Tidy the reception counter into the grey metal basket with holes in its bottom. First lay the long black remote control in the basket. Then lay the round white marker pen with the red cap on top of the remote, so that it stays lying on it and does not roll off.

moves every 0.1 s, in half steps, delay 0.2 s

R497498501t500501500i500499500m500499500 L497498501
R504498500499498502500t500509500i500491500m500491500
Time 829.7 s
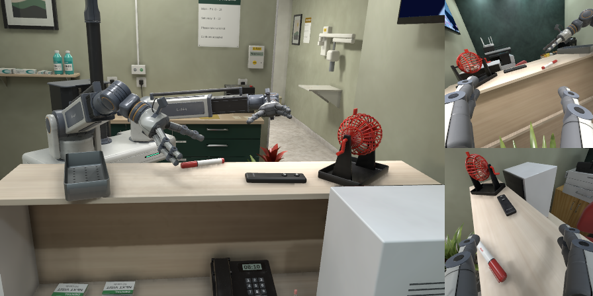C517 R480571485583549475465511407126t500425646i512574647m488574647e414550519 L547570582484507402405527517126t500575645i512426647m488426647e531569643

R514498499498496503500t500512500i500488500m500488500
R537498496497492510500t500511500i500489500m500489500
R560500494495486516500t500508499i500490499m500490499
R577500492494484522500t500507500i500489500m500489500
R584502492493484528500t500506500i500489500m500489500
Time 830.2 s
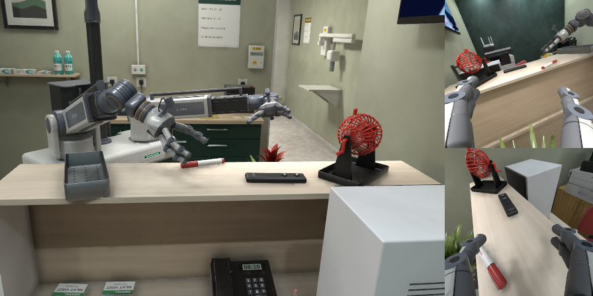C517 R485571485582553477468508406107t500437646i512561647m488561647e418548518 L546570582484507402405527517126t500575645i512426647m488426647e531569643

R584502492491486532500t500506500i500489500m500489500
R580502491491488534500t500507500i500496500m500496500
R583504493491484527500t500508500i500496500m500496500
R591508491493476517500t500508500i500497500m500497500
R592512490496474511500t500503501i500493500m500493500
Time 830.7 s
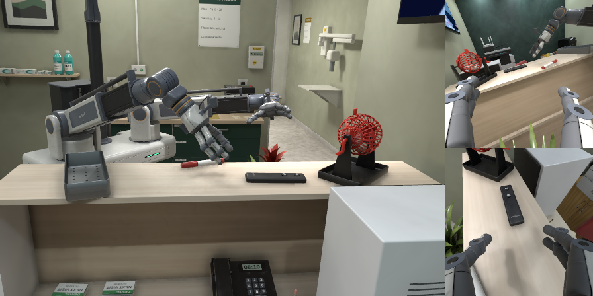C517 R506572482567572483481495402084t500447646i512548647m488548647e445539509 L547570582484507402405527517126t500575645i512426647m488426647e531569643

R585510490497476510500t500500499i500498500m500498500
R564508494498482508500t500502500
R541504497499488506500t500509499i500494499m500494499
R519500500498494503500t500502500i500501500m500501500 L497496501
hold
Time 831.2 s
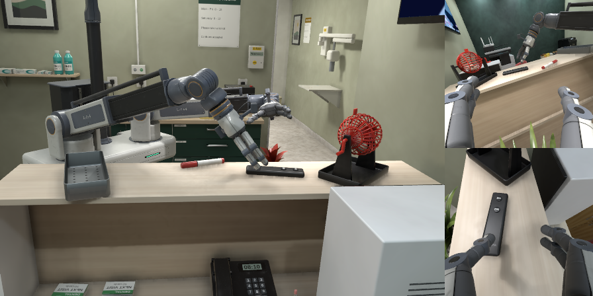C517 R528576480561579494502490401072t500454646i512543647m488543647e472536499 L547570582484507402405527517126t500575645i512426647m488426647e531569643

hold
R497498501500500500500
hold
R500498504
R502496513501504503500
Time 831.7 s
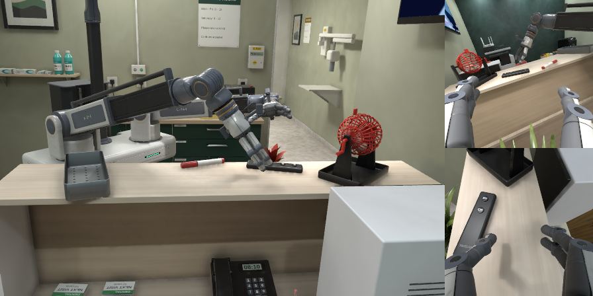C517 R529576480561579494503490401073t500454646i512544647m488544647e473536499 L547570582484507402405527517126t500575645i512426647m488426647e531569643

R508496530503510507500
R515494549504516509500
R521494559505520512500
R522494562503520514500
R517496550503518511500
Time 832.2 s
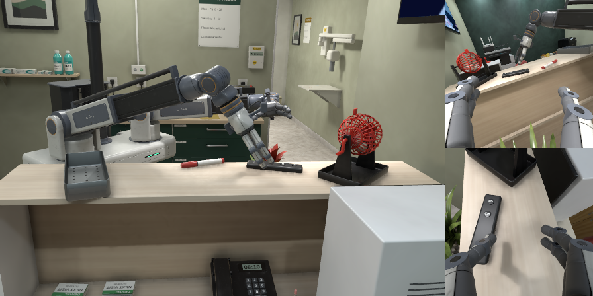C517 R533576489555583490494492401073t500454646i512544647m488544647e479534508 L547570582484507402405527517126t500575645i512426647m488426647e531569643

R512496535502512508500
R505496519502506504500
hold
hold
hold
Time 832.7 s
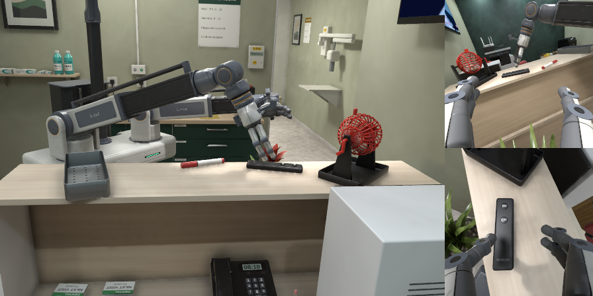C517 R536576497549586487485493401074t500454646i512544647m488544647e485532517 L547570582484507402405527517126t500575645i512426647m488426647e531569643

hold
hold
R495496501
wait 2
R497496501
hold
Rt500501500i500499500m500499500
R499500506501502503500t500505500i500495500m500495500
R500506516502502504500
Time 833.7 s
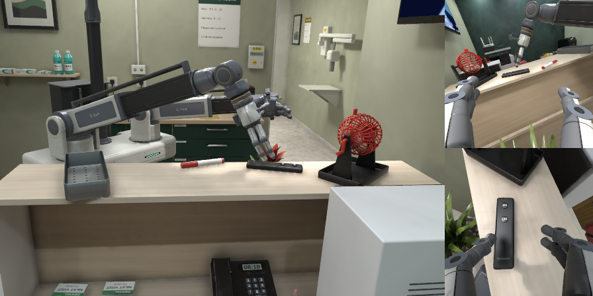C517 R535576497549586487485494401073t500454646i512544647m488544647e485532517 L547570582484507402405527517126t500575645i512426647m488426647e531569643

R502518529503504507500t500505500i500495500m500495500
R503530539504506509500t500501500i500499500m500499500
R503538534505504508500t500508499i500494499m500494499
R500538519502502504500t500502500i500498500m500498500
R497530505t500509499i500493499m500493499
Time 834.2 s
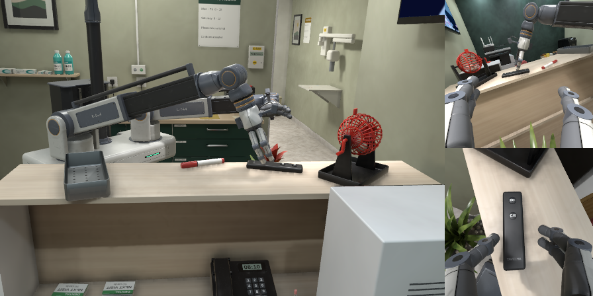C517 R536581503543589488482495402064t500459646i512540647m488540647e488534521 L547570582484507402405527517126t500575645i512426647m488426647e531569643

R496520500t500499500i500501500m500501500
R497510501i500501500m500501500
R497504501
Rm500503501
hold
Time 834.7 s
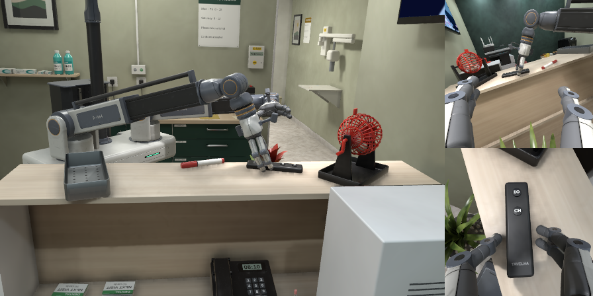C517 R536587505543590488482495402056t500463645i512537646m488536646e489540523 L547570582484507402405527517126t500575645i512426647m488426647e531569643

Rt500501500i500499500m500501501
R497502498t500505500i500495500m500496501
R497498498
Rt500505500i500495500m500495501
Rt500505500i500495500m500495500
Rt500505500i500495500m500495500
Rt500505500i500495500m500495500
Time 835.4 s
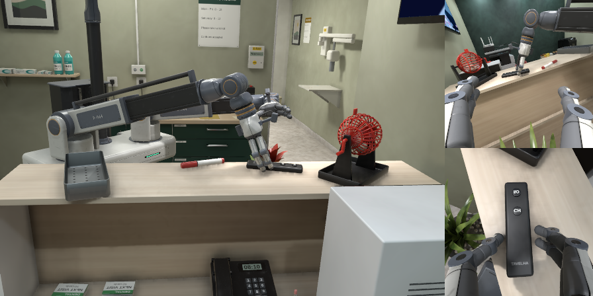C517 R536587504542590487482495402049t500467645i512532646m488534647e489539523 L547570582484507402405527517126t500575645i512426647m488426647e531569643

Rt500505500i500495500m500495500
Rt500499500i500499500m500495500
Rt500499500m500495500
Rm500495500
Rm500495500
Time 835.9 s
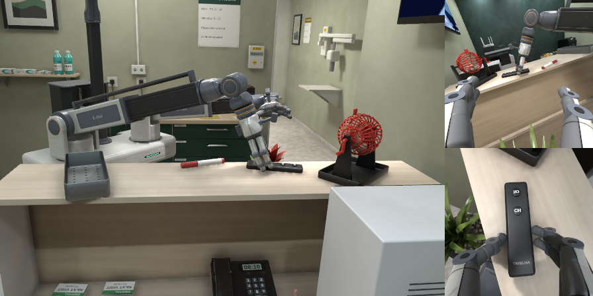C517 R536586504542590487482495402043t500471646i512529647m488532647e489539523 L547570582484507402405527517126t500575645i512426647m488426647e531569643

R499500502m500495500
Rm500495500
Rm500495500
Rm500494500
R499492502
R499482502
R489468491501494498500t500504499i500498499m500498499
R469456477500488500500t500511497i500493498m500495498
R446460458500478500500t500516496i500489498m500491497
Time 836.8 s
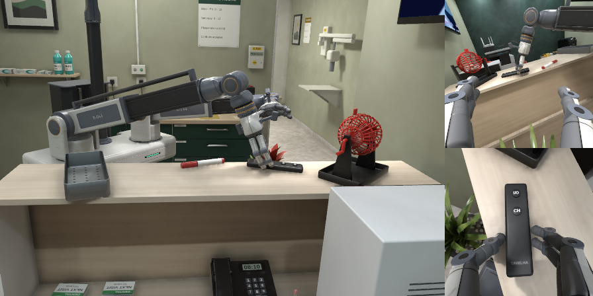C517 R536585504542590488482495402042t500469646i512528647m488527647e489538523 L547570582484507402405527517126t500575645i512426647m488426647e531569643

R427474443501468498500t500515496i500490498m500488497
R415486431501460498500t500514496i500492498m500484496
R412490429500458500500i500495499m500482496
R414492430500460500500
R415496431500460500500i500498500m500481496
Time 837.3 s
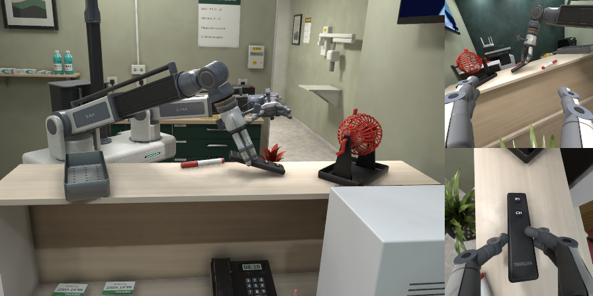C517 R520578491545590499508495400032t500475645i512517644m488530647e476532508 L547570582484507402405527517126t500575645i512426647m488426647e531569643

R415500431500460500500
R416502434500460500500
R432514446500468500500
R453532465500480500500
R477538484499490502500
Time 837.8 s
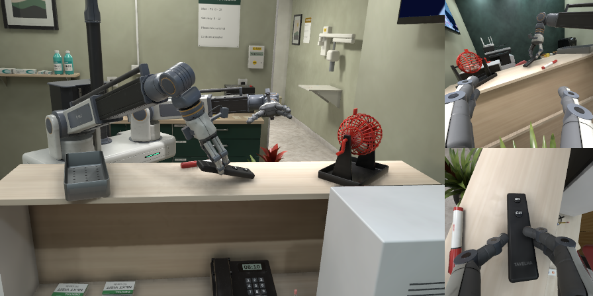C517 R499578474542589515542495409030t500475645i512514644m488530647e458532485 L547570582484507402405527517126t500575645i512426647m488426647e531569643

R490530497
R496520500
hold
hold
hold
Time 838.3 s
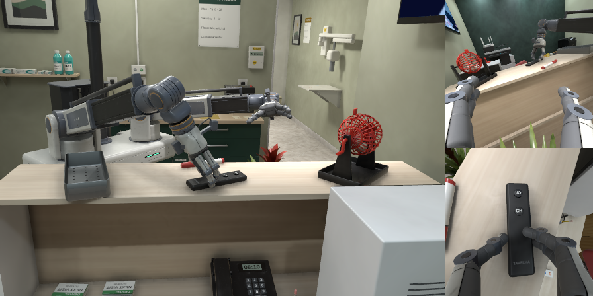C517 R494586470541589517548495413030t500474645i512514642m488529648e454539478 L547570582484507402405527517126t500575645i512426647m488426647e531569643

Rt500513497i500501502m500484495
Rt500500501i500513505m500497500
Rt500469503i500536507m500523503
Rt500440492i500575495m500557491
Rt500432481i500578490m500566482
Rt500452479i500556485m500544484
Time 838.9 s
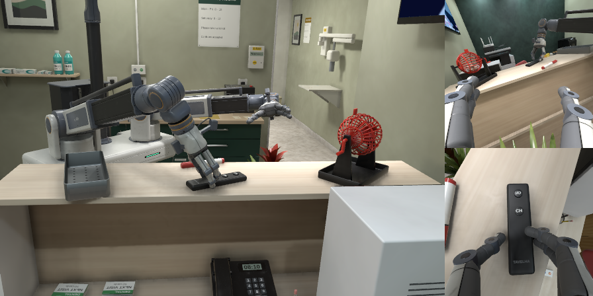C517 R494585471541589517549494413054t500460648i512523646m488539650e454539479 L546570582484507402405527517126t500575645i512426647m488426647e531569643

R502496501500500500500t500475484i500524488m500523488
Rt500490492i500514490m500513491
hold
hold
R497486501
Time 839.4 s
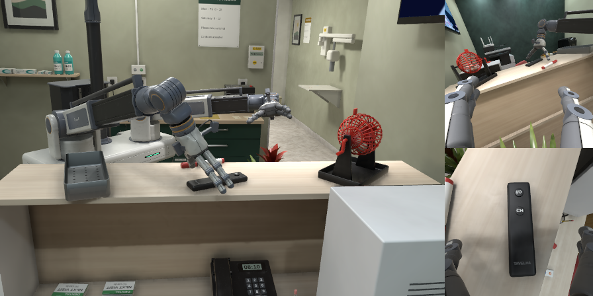C517 R495586470541590517548495413126t500402630i512598632m488599631e454539478 L547570582484507402405527517126t500575645i512426647m488426647e531569643

R496474502t500499499
R496462502500506500500
R499458502500514500500
R501470503500526500500
R502486504500534500500
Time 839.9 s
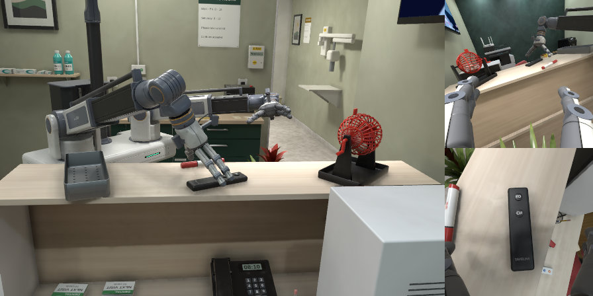C517 R494581470541590516546495411126t500398626i512602629m488602629e454536479 L547570582484507402405527517126t500575645i512426647m488426647e531569643

R501496505500538500500
R502498504501538498500
R502498504501538498500
R502498504500538500500
R502496504502538501500
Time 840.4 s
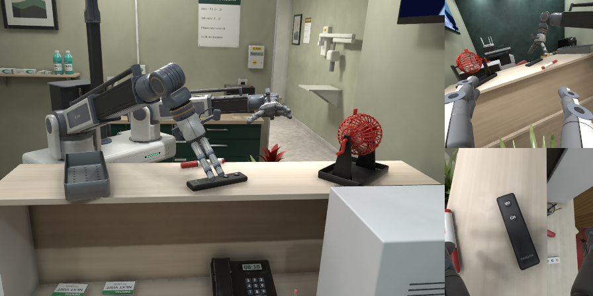C517 R496579471544590504516496401126t500398626i512602629m488602629e453533486 L547570582484507402405527517126t500575645i512426647m488426647e531569643

R502496504502538501500
R504498505500538500500
R504498505500538500500
R502496504500538500500
R502496504500536500500
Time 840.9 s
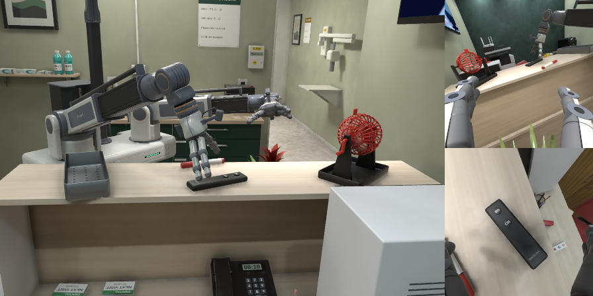C517 R497579471543590489482497402126t500398626i512602629m488602629e454533494 L547570582484507402405527517126t500575645i512426647m488426647e531569643

R502498504500536500500
R504498505500538500500
R504498505500538500500
R502496504500538500500
R502498504502538501500
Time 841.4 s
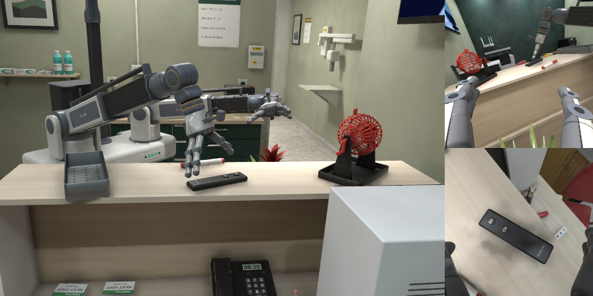C517 R498579471536590476450497414126t500398626i512602629m488602629e458533501 L547570582484507402405527517126t500575645i512426647m488426647e531569643

R503498502502538501500
R505498503500538500500
R503496502500536500500
R502496504500532500500
R502498504500528500500
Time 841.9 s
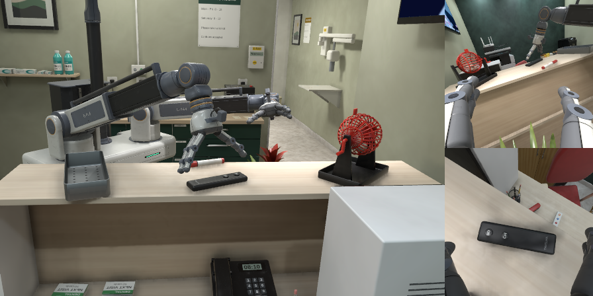C517 R500579472526590466423498436126t500398626i512602629m488602629e464533507 L547570582484507402405527517126t500575645i512426647m488426647e531569643

R501498503500520500500
R499498502500512500500
hold
hold
hold
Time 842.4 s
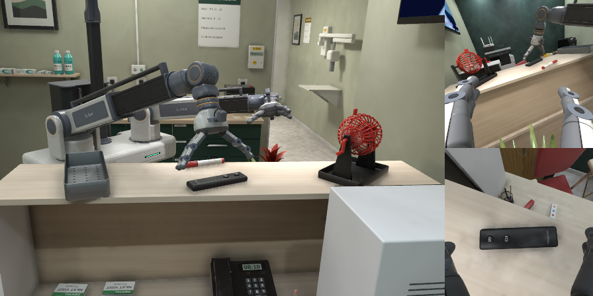C517 R500579472519590462413498451126t500398626i512602629m488602629e469533509 L547570582484507402405527517126t500575645i512426647m488426647e531569643

R498506499500502500500
R501518498
R501538498502502501500
R501548498503502499500
R499542497501502498500
R498528499
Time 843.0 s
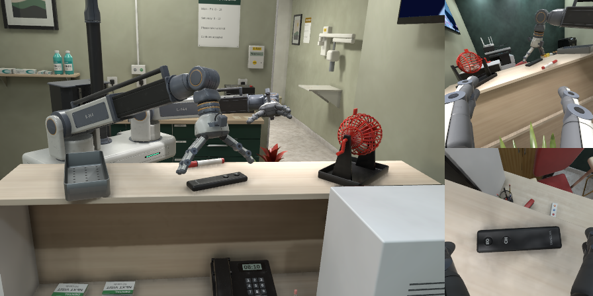C517 R501583472518591462412498452126t500398626i512602629m488602629e470536509 L547570582484507402405527517126t500575645i512426647m488426647e531569643

R496514502
hold
hold
hold
Rt500505505i500494504m500494504
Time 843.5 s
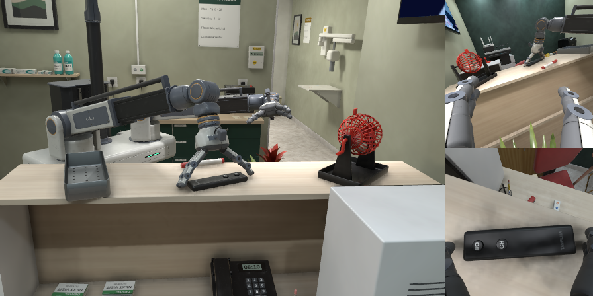C517 R501590472519591462412499453126t500398626i512602629m488602629e470543509 L547570582484507402405527517126t500575645i512426647m488426647e531569643

hold
Rt500505504i500494503m500494503
Rt500506505i500495503m500494503
Rt500506505i500495503m500495503
Ri500495504m500495504
Rt500505504i500495503m500494504
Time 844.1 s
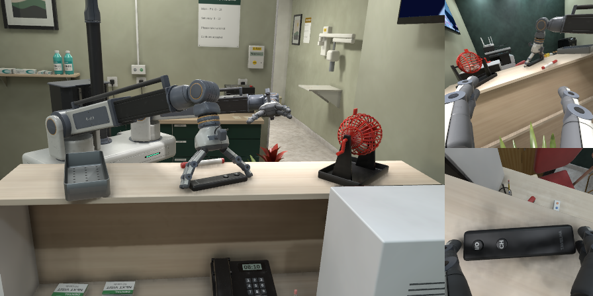C517 R501590472519591462412499453126t500405632i512594634m488594634e470543509 L547570582484507402405527517126t500575645i512426647m488426647e531569643

Rt500501500m500500499
Ri500493505m500501499
Rt500504502i500497501m500499500
Rt500510506i500494503m500495503
Rt500515509i500490505m500491506
R498498499t500515509i500489506m500490506
Ri500488506
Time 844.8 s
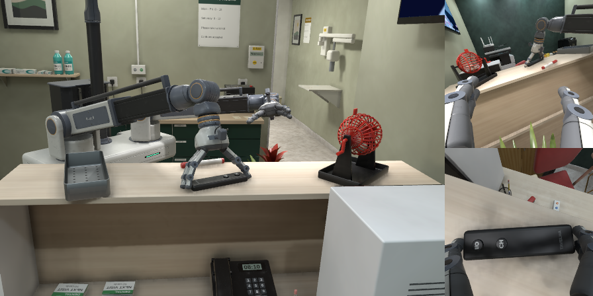C517 R501590472519591462412499453126t500409635i512589637m488592634e470542509 L547570582484507402405527517126t500575645i512426647m488426647e531569643

Rt500513507
Rm500490506
hold
R498494499
R498484499
R491468499499498502500
R477450500499492502500
R456448500497482501500
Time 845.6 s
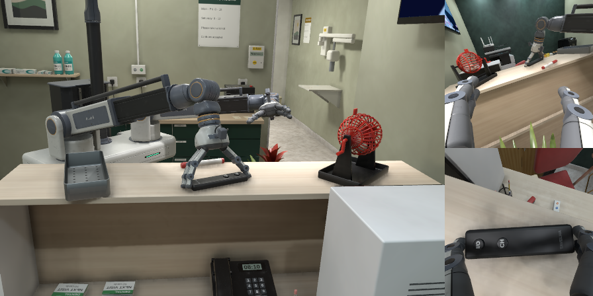C517 R501589472519591462412499453126t500410636i512589637m488592635e470541509 L547570582484507402405527517126t500575645i512426647m488426647e531569643

R433462500498470499500
R418476500497464501500
R415480498497462501500
R417482499497460501500
R417482499497460501500
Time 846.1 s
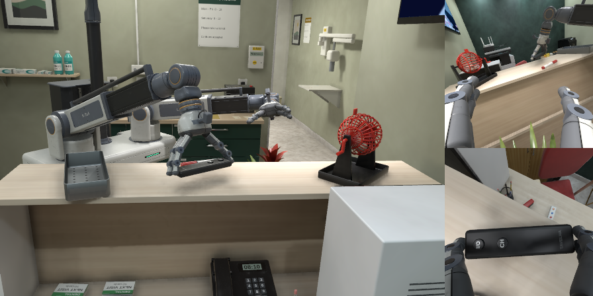C517 R489580471525590465422497437126t500410636i512589637m488592635e455534508 L547570582484507402405527517126t500575645i512426647m488426647e531569643

R417482499496462500500
R418482498496462500500
R416484497496462502500
R415486498496462502500
R417488499496462502500t500512506m500489506
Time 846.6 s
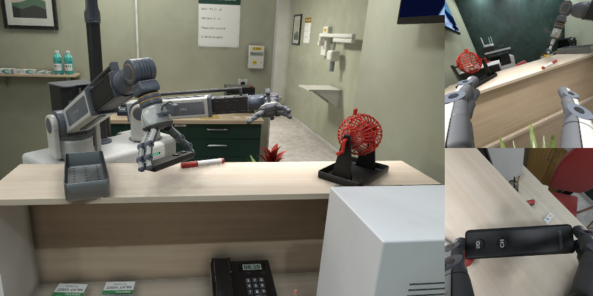C517 R466575471537589473452494412126t500410636i512589637m488592635e426532505 L547570582484507402405527517126t500575645i512426647m488426647e531569643

R417490499497462501500
R418490498497462501500
R418490498496462502500
R418492498496462502500
R418494498497462501500
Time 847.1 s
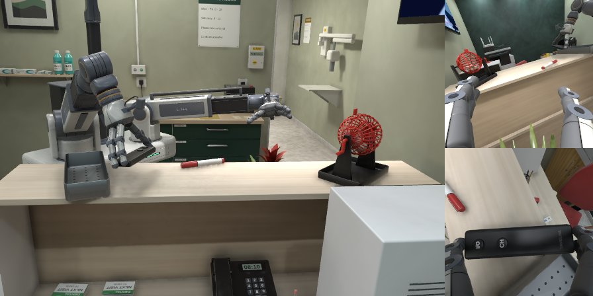C517 R444573471543589484485490402126t500410636i512588637m488591635e406531500 L547570582484507402405527517126t500575645i512426647m488426647e531569643

R418494498497460501500
R419494499496460502500
R424494499496464502500
R433494500497470501500
R447494499499476502500
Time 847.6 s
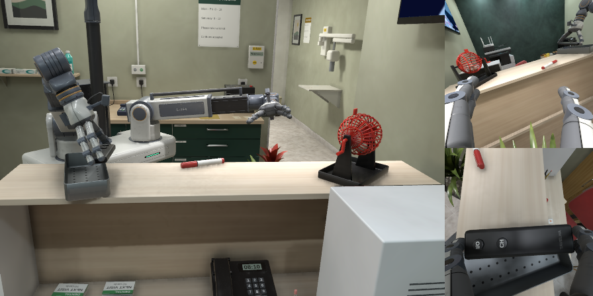C517 R425572470546589496517487402126t500410636i512588637m488591635e391530494 L547570582484507402405527517126t500575645i512426647m488426647e531569643

R465496500499484502500
R481498500499490502500
hold
R497498501
hold
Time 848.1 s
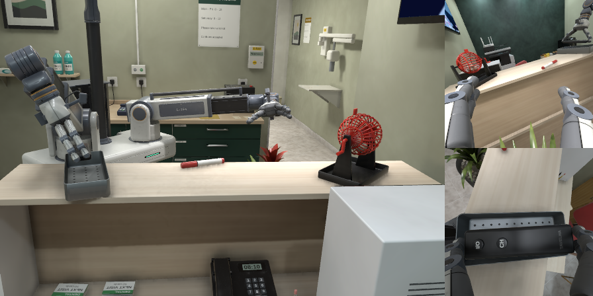C517 R413571470545589503535485408126t500410636i512588637m488591635e382529490 L546570582484507402405527517126t500575645i512426647m488426647e531569643

hold
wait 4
R502502501502500501500
R505508503506502501500
R509520505510502503500
R510534506509502505500
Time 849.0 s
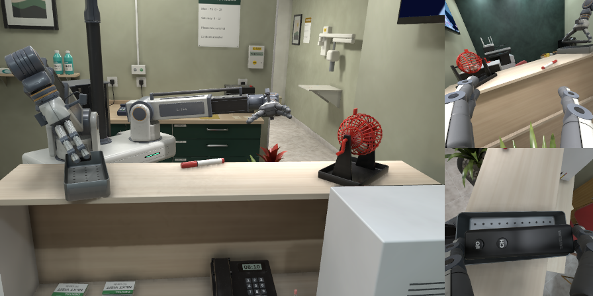C517 R414573470544590505535487407126t500410636i512588637m488591635e383530489 L547570582484507402405527517126t500575645i512426647m488426647e531569643

R509544505507502504500
R503550502505502503500
R499548502508500502500
R499542502510500503500
R500528500507500504500
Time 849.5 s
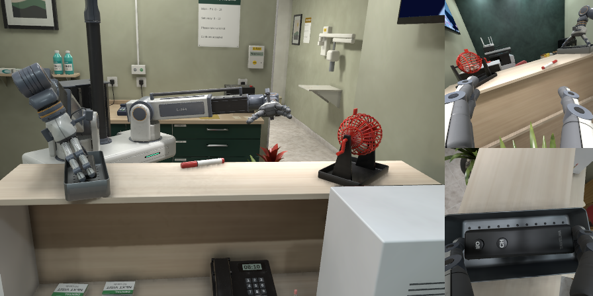C517 R416583471541590510534494406126t500410636i512588637m488591635e385537488 L547570582484507402405527517126t500575645i512426647m488426647e531569643

R500516500503500502500
R499506502
hold
Rt500511506i500488506m500488507
hold
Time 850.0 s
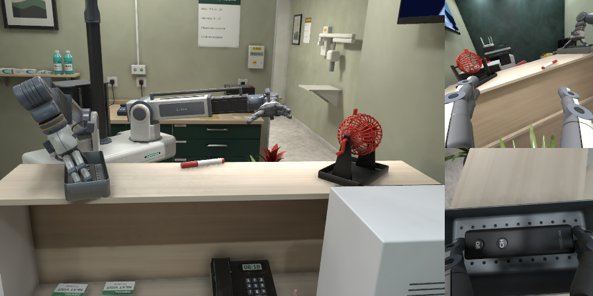C517 R416589471540591514535499406126t500410636i512588637m488591635e386543486 L547570582484507402405527517126t500575645i512426647m488426647e531569643

Rt500508505i500491505m500491505
Rt500503502i500497502m500497502
Rt500499499i500501499m500501499
Rt500498498i500502498m500503498
Rt500497497i500504497m500504497
R497496501t500496497i500505497m500505498
Rt500496497i500506497m500504498
Ri500505497m500502499
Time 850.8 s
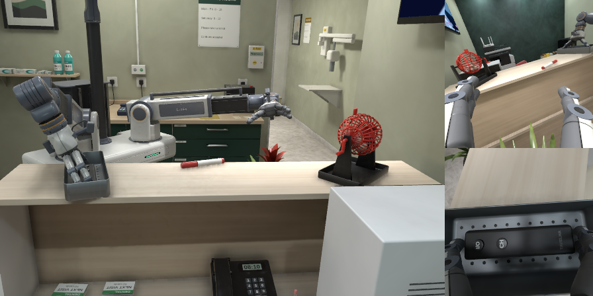C517 R416589471540591514535499406126t500407633i512591635m488594633e386543486 L547570582484507402405527517126t500575645i512426647m488426647e531569643

R500496500t500498498
R500490500
R499480502t500499499
R499464502497500498500
R499448502490500497500
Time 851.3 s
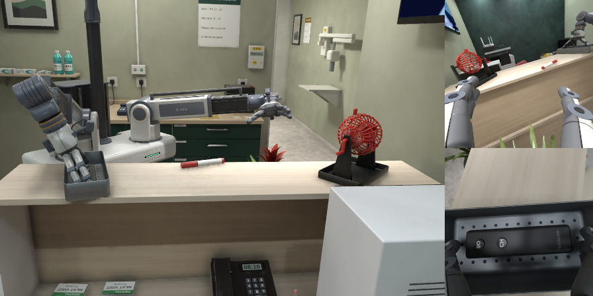C517 R416588471540591514535499406126t500403630i512597632m488597632e386542486 L547570582484507402405527517126t500575645i512426647m488426647e531569643

R498442503487500495500
R498446503483500493500
R496458502488500493500
R497472501491500495500
hold
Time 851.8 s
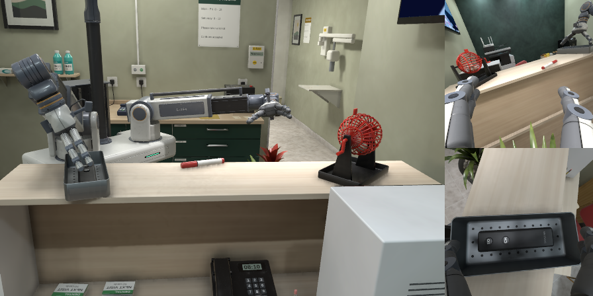C517 R416575471544590505534488407126t500403630i512597632m488597632e385533490 L547570582484507402405527517126t500575645i512426647m488426647e531569643

R499494502
R499498502
hold
Rt500504503i500495502m500496502
R509498505t500511509i500487508m500488508
R522496513499500502500t500511509i500488508m500488508
R546496525500498504500t500511508i500488508m500489507
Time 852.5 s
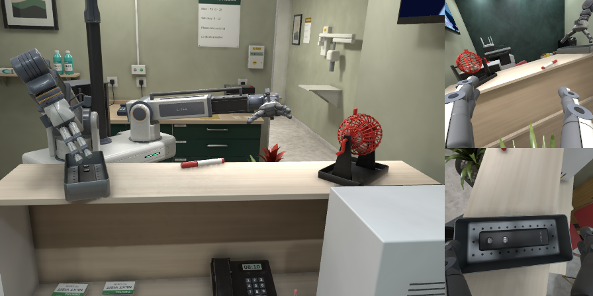C517 R416573471545589503534486407126t500403630i512596633m488596632e384531491 L547570582484507402405527517126t500575645i512426647m488426647e531569643

R568496534499498506500t500512508i500489508m500488508
R587498542492502509500t500512507i500489507m500487507
R598498551482506510500t500510505i500489505m500488505
R603498554476508509500t500509503i500486503m500487503
R605500555473508507500t500507501i500488501m500490501
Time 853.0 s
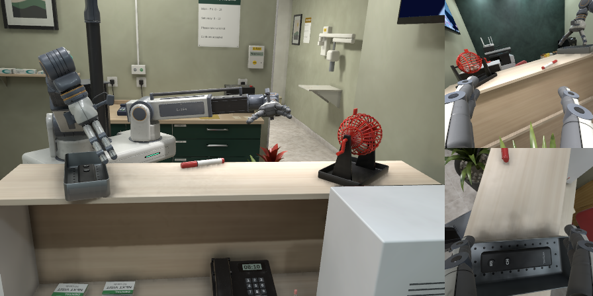C517 R430573478541591501535485407126t500420643i512579644m488579644e397530498 L547570582484507402405527517126t500575645i512426647m488426647e531569643

R603502554474508501500i500488500m500487500
R603504554480504498500t500504500i500490500m500488500
R602504551500496500500t500509500i500489500m500488500
R602506547520490505500t500510500i500489500m500488500
R603506545530488508500t500510500i500489500m500488500
